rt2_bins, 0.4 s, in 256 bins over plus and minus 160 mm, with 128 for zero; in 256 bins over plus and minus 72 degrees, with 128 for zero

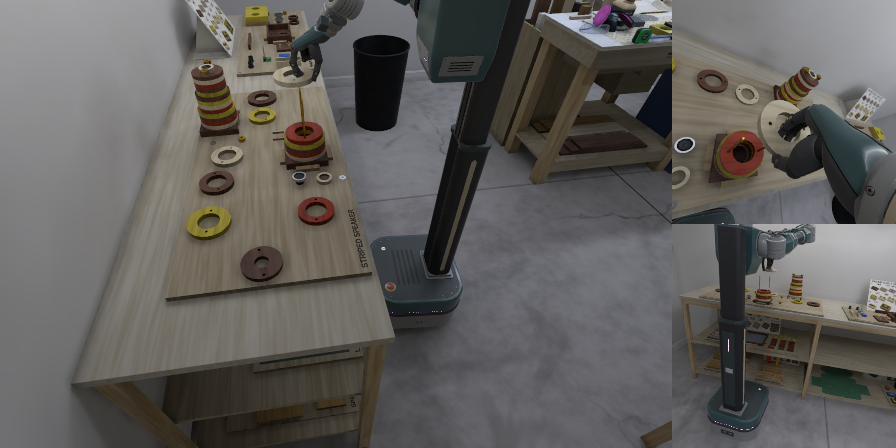R 426 1 1137, 2 -1 -100, 92 -39 2, 24, tips 15 27 124, 23 66 125, 7 66 125, -10 42 56, -22 42 51. Base. Camera 391 1035 1584, -3 -70 -71, -100 5 -1

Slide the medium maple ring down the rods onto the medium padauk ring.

0 117 144 114 128 128 127 231 128 125 130 129 130 129 128 130 129 128 128 128 128 128 128 128 128 128
